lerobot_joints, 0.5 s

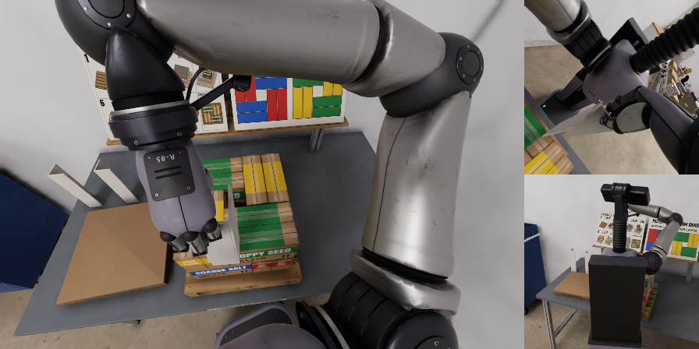R joints 132 33 92 109 -16 -100 -86, 238 -14 552, 9 -1 -100, -99 12 -9, 0, tips 12 33 104, 18 47 106, 3 45 105, -11 42 102. Torso joints 783. Base. Head -23 53. Camera 118 -32 788, 56 -23 -80, -39 -92 0
{"j1.pos": 131.8, "j2.pos": 32.6, "j3.pos": 92.4, "j4.pos": 109.2, "j5.pos": -15.7, "j6.pos": -100.0, "j7.pos": -85.6, "grip.pos": 0, "thumb_x.pos": 12.3, "thumb_y.pos": 33.4, "thumb_z.pos": 104.4, "index_x.pos": 17.5, "index_y.pos": 46.6, "index_z.pos": 105.5, "middle_x.pos": 3.4, "middle_y.pos": 45.2, "middle_z.pos": 105.0, "ring_x.pos": -10.5, "ring_y.pos": 41.7, "ring_z.pos": 102.0, "t1.pos": 782.7, "forward.pos": 0.0, "left.pos": 0.0, "turn_left.pos": 0.0, "pan.pos": -23.0, "tilt.pos": 52.8}

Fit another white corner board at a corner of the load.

{"j1.pos": 131.8, "j2.pos": 32.1, "j3.pos": 92.4, "j4.pos": 108.9, "j5.pos": -15.7, "j6.pos": -100.0, "j7.pos": -85.6, "grip.pos": 0, "thumb_x.pos": 11.6, "thumb_y.pos": 44.5, "thumb_z.pos": 100.3, "index_x.pos": 16.7, "index_y.pos": 38.6, "index_z.pos": 102.6, "middle_x.pos": 3.6, "middle_y.pos": 43.7, "middle_z.pos": 103.9, "ring_x.pos": -10.8, "ring_y.pos": 40.4, "ring_z.pos": 101.5, "t1.pos": 782.8, "forward.pos": -32.1, "left.pos": -110.3, "turn_left.pos": 0.1, "pan.pos": -22.9, "tilt.pos": 52.8}
